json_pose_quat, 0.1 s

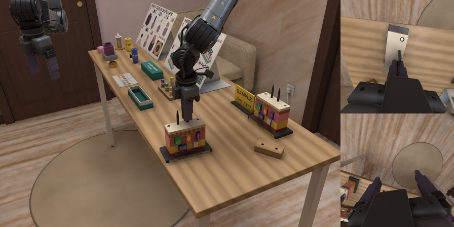R 390 43 1110, 0 0 -100, 0 -100 0, 94. L 196 475 958, 1 -1 -100, -62 -79 0, 7. Base. Camera 937 906 1481, -71 -48 -51, -53 84 -5
{"right": {"position": [0.390, 0.043, 1.110], "rotation": [0.000, 1.000, 0.000, 0.000], "gripper": 0.094}, "left": {"position": [0.196, 0.475, 0.958], "rotation": [0.002, 0.945, -0.327, 0.005], "gripper": 0.007}, "base": [0.000, 0.000, 0.000]}

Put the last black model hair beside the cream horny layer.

{"right": {"position": [0.390, 0.042, 1.110]}, "left": {"position": [0.196, 0.475, 0.952], "rotation": [0.002, 0.944, -0.329, 0.005], "gripper": 0.000}}
